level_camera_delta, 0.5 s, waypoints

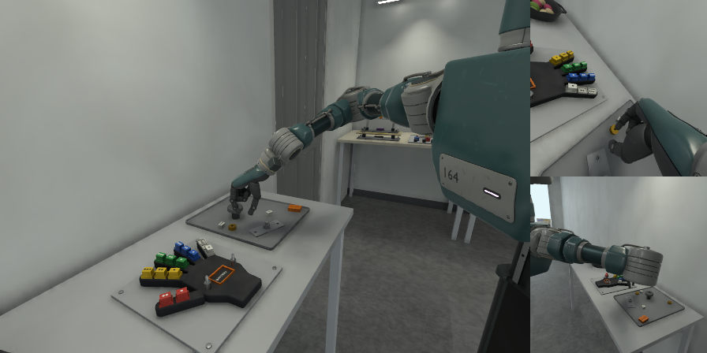R -70 324 673, -8 100 0, -99 -8 13, 10, tips 15 29 124, 15 64 125, 6 43 70, -10 40 62, -22 39 58. Base. Camera 407, -1 31 95, 100 3 0

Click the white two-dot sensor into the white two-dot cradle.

R569525611500577499499t500501500i501499500m500500504r500500503l500500502 B500500500
